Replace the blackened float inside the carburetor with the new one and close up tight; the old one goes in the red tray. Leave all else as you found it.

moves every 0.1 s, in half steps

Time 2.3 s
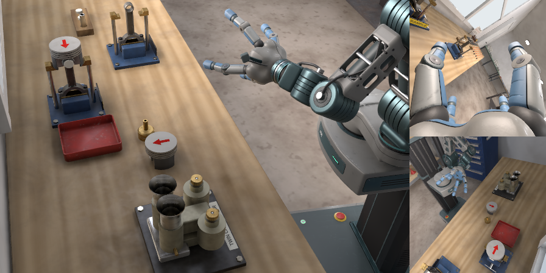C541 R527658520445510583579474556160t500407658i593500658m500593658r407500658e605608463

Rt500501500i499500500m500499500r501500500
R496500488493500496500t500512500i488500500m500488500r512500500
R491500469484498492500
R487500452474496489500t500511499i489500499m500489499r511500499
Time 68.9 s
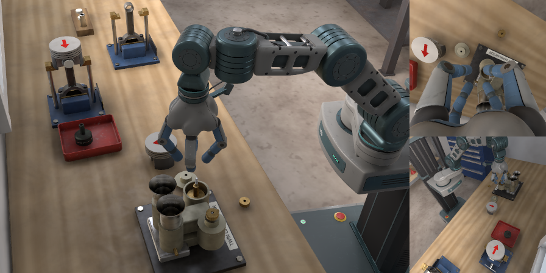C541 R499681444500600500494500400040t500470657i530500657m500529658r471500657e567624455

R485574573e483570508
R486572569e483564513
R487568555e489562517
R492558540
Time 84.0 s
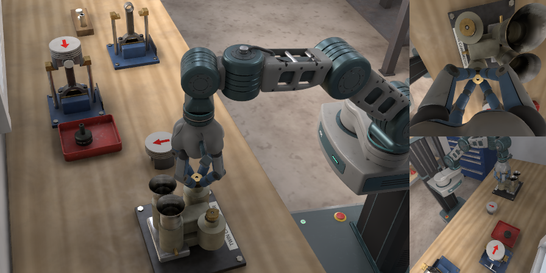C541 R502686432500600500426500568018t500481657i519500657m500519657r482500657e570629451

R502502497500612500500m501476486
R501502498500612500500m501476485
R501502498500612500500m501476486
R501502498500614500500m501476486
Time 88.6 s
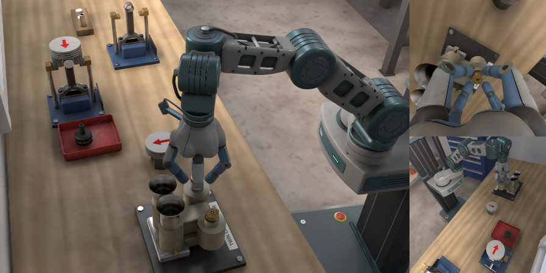C541 R502686432500600501600500503034t500473657i526500658m500527658r474500657e556630461

hold
Rt500504501i495500500m500495500r504500501
hold
Rt500505500i495500500m500495500r505500500
Rt500506500i495500500m500494500r506500500
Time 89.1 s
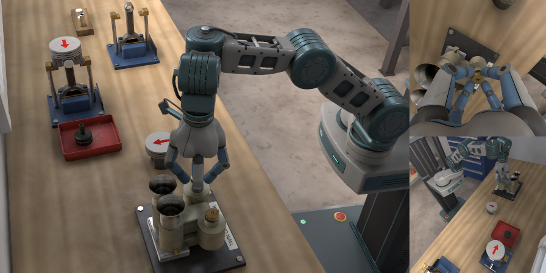C541 R502686432500600500600500502026t500477658i522500658m500522658r477500658e556630461

Rt500506500i495500500m500495500r506500500
Rt500501500i499500500m500494500r505500500
Rt500504498i493500497m500494497r506500497
Rt500511494i484500492m500485492r515500492
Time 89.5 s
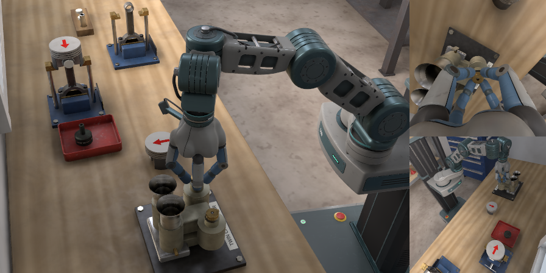C541 R502686432500600500600500502020t500480658i520500658m500519658r481500658e556630461

Rt500515492i478500488m500479488r521500488
Rt500512494i482500491m500483491r516500491
R500500500500524500500r516500491
R500500500500568500500
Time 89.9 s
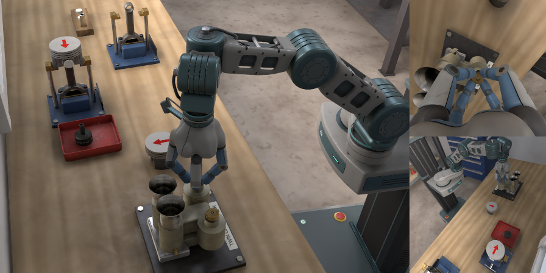C541 R502686432500600500599500489018t500481657i519500658m500519658r482500657e556630461

R500500500499600502500m500483491
R500500500499610502500t500512494i480500489m500481489r518500490
R500500500500612500500t500514493i478500488m500479488r520500489
R500500500500612500500t500516492i476500486m500477486r523500487
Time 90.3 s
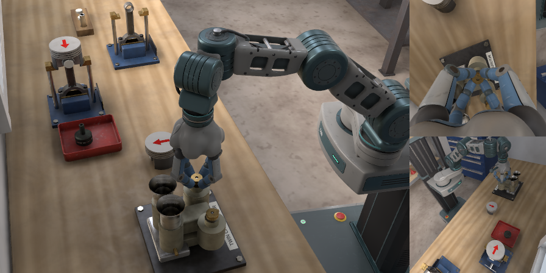C541 R502686432500600500560500420018t500481657i519500657m500518657r482500657e561630460

R500500500500610500500
R500498500502610501500t500515492
R500498500502612501500
R500500500500612500500
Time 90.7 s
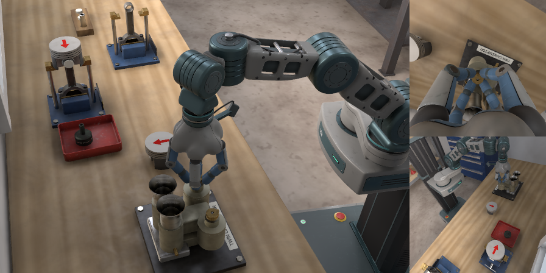C541 R502686432500600500482500402018t500481657i519500657m500518657r482500657e566630458

R500498500500610500500
R501498498500610500500
R501498498502612501500
R501498498502612501500
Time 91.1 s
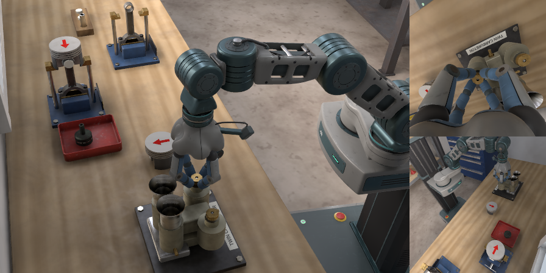C541 R502686432500600500416500446018t500481657i519500657m500518657r482500657e569629455

R501498498500610500500
R501500498500610500500
R501500498500610500500
R501498498502610501500
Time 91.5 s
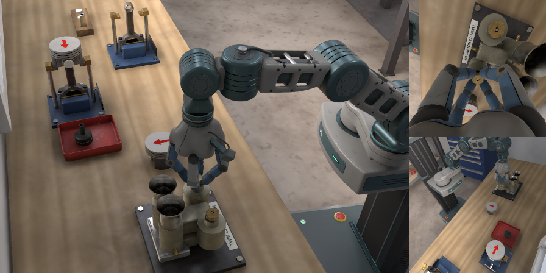C541 R502686432500600500403501525018t500481657i519500657m500519657r482500657e570631452

R501498498502610501500
R500500500500612500500
R500500500500612500500
R498498499500610500500
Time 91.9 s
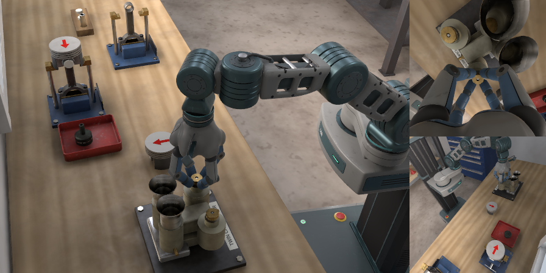C541 R502686432500600500453500588018t500481657i519500657m500519657r482500657e568630449

R500498500500610500500
R500500500500612500500
R500500500502612501500
R500498500502610501500
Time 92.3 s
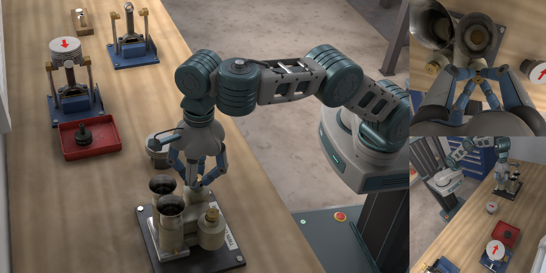C541 R502686432500600500533500594018t500481657i519500657m500519657r482500657e565630447

R500500500500586500500
R500500500500542500500
hold
R500498500500500500500
hold
Rt500508496i488500494m500488494r512500494
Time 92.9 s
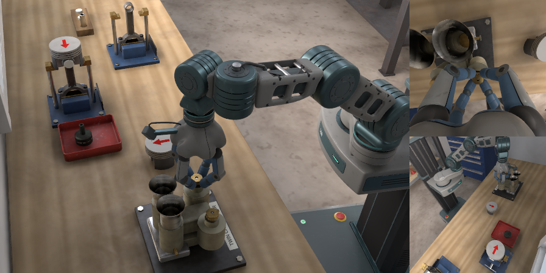C541 R502686432500600500558500581018t500481657i519500657m500519657r482500657e563630446

R500496500t500499500i501500500m500499500r501500500
Rt500498500i502500500m500502500r498500500
R500496500t500496500i504500500m500504500r496500500
R500494500t500494499i505500499m500506499r493500499
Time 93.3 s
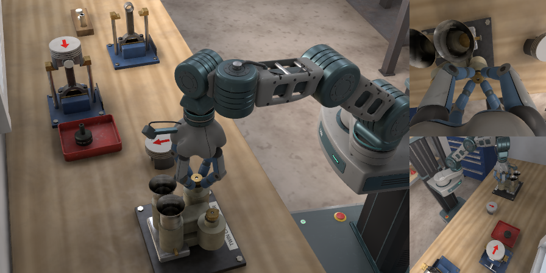C541 R502686432499600500558500581025t500478657i523500657m500522658r478500658e563630446

R500494500t500495500i505500500
R499496502501474498500i503500500r496500500
R500498500501426498500
R500500500500392500500
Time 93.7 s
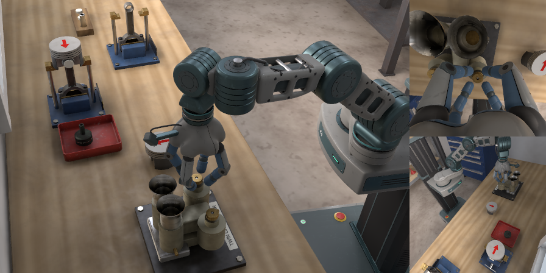C541 R502685432500600501527499596033t500474657i526500657m500526657r474500657e564628447

R500500500500380500500
R500500500500378500500
R499500502498378499500
R500498500498380499500
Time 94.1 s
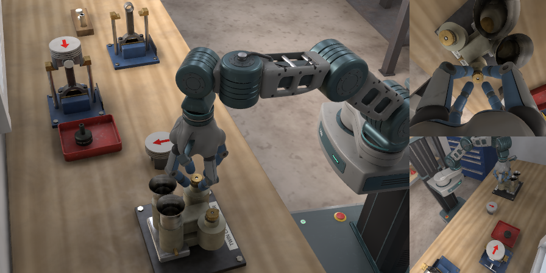C541 R502685432500600500441500581033t500474657i526500657m500526657r473500657e568629449

R500498500500380500500
R500500500499380502500
R500500500498380499500
R499498502500380500500
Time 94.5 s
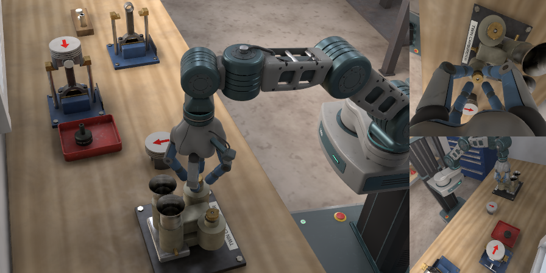C541 R502685432500600500400500505033t500474657i526500657m500526657r473500657e570629452

R499498502500380500500e500472526
R500498500500378500500e502464520
R500498500498378499500
R500500500500380500500
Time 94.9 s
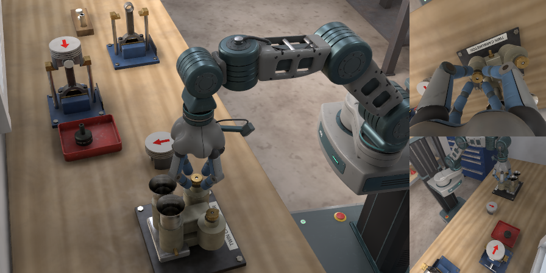C541 R502685432500600500434500425033t500474657i526500657m500526657r473500657e570623456

R500498500500380500500
R500500500500378500500
R499500502500378500500e500498500
R500500500500380500500
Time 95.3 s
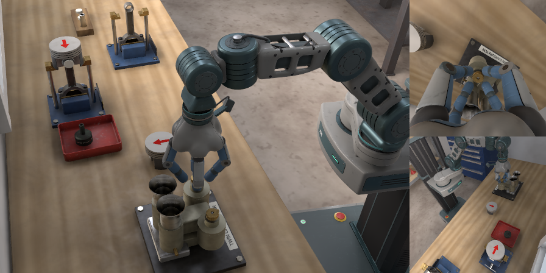C541 R502685432500600500517500401033t500474657i526500657m500526657r473500657e570622456

R503500499500380500500
R500502500500378500500
R499502502500378500500
R500504500500378500500
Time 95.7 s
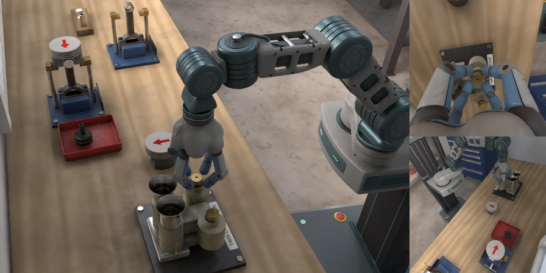C541 R502686432500600500587500452033t500474657i526500657m500526657r473500657e570620457

R500506500500378500500e500500500
R500504500500406500500
R500502500500454500500
hold
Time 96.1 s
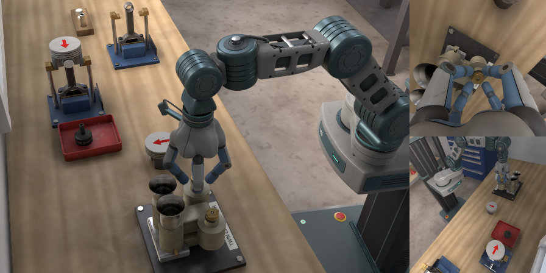C541 R502686432500600500600500504033t500474657i526500657m500526657r473500657e569620457

hold
R500498500499500502500
hold
hold
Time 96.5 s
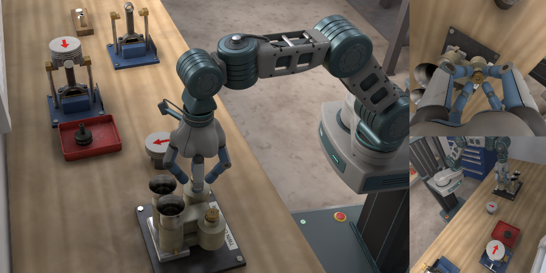C541 R502686432500600500600500504033t500474657i526500657m500526657r473500657e570620457

Rt500504500i495500500m500496500r505500500
hold
Rt500504500i495500500r505500500
Rt500504500i495500500m500496500r505500500
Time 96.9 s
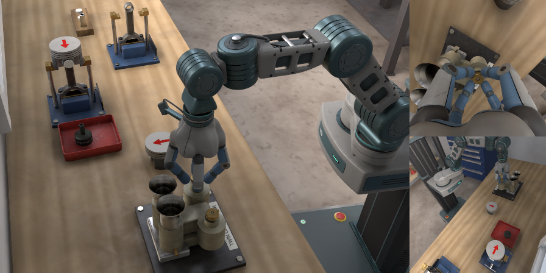C541 R502686432500600500600500504025t500478657i522500658m500523657r478500657e570620457

Rt500504500i495500500m500496500r505500500
Rt500504500i501500500r505500500
Rt500502499i495500498m500497499r504500498
Rt500508496i485500493m500488494r513500493
Rt500511494i480500490m500483491r517500490
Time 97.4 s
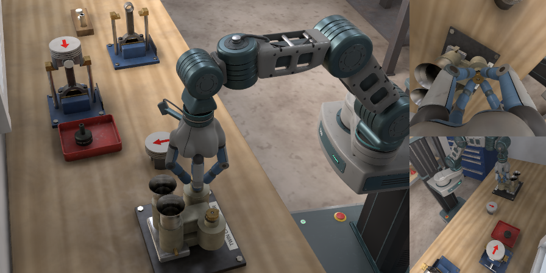C541 R502686432500600500600500504021t500481657i520500658m500520657r481500657e570620457

Rt500510495m500484492
R502500501500524500500i482500491r516500492
R502500501500568500500
R500500500500600500500
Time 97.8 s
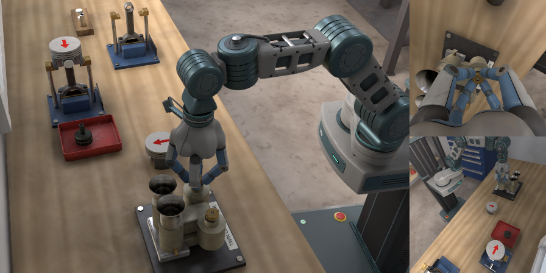C541 R502686432500600500598500482019t500481657i519500657m500519657r481500657e570620457

R500500500501610498500t500511494i480500489m500483491r518500490e500510496
R500500500500612500500t500512494i478500488m500481490r521500489
R501500498500612500500t500513493i476500486m500479488r523500487
R501500498500612500500
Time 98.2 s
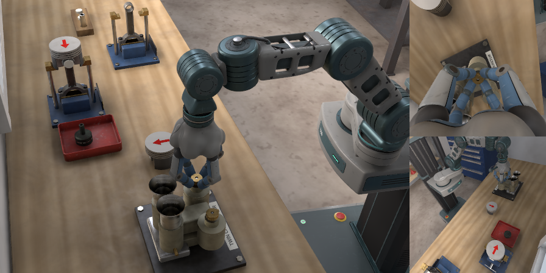C541 R502687432500600500554500416018t500481656i519500657m500519656r482500657e570621456

R501500498500612500500
R501498498500612500500e502510497
R500498500500612500500
R501498498500612500500
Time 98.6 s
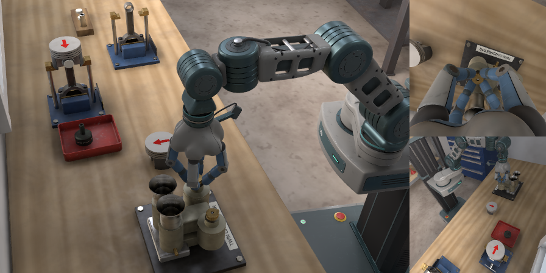C541 R502687432500600500474500403018t500481656i519500657m500519656r482500657e570622455

R501500498500612500500
R501500498500612500500
R501498498499612502500
R500498500499612502500
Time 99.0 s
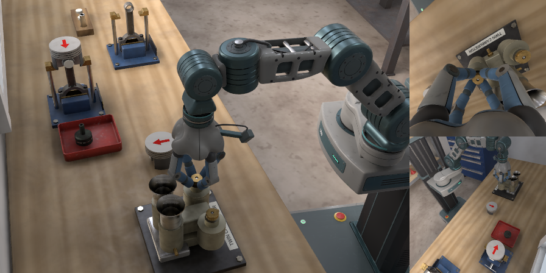C541 R502687432500600501412500453018t500481656i519500657m500519656r482500657e570624455

R500498500498612499500
R498500499498612499500
R498498499500612500500
R500498500500612500500
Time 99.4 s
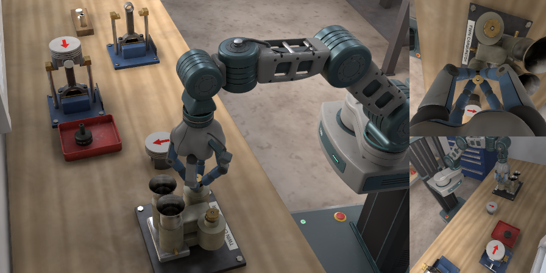C541 R502687432500600500406500533018t500482656i519500657m500519656r482500657e570625455

R500500500499612502500
R500498500499612502500e502510497
R498498499500612500500e497498501
R498500499500612500500
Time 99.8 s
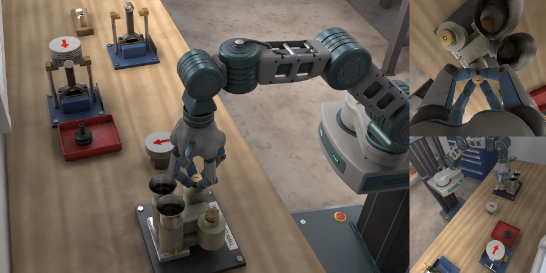C541 R502687432500600500460500592018t500482656i519500657m500519656r482500657e570625455

R500500500500612500500
R500498500500614500500
R500498500500614500500
R500498500499588502500
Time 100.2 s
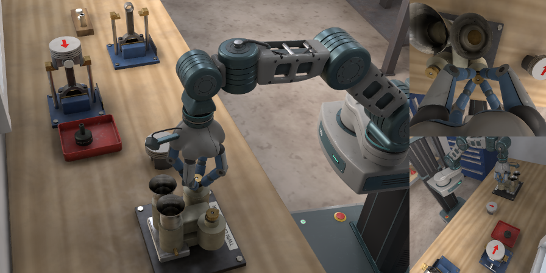C541 R502687432500600500541500591018t500482656i519500657m500519656r482500657e570626455

R500498500499544502500
hold
Rt500510495i480500489m500482491r520500489
Rt500508497i483500492m500486493r516500492
hold
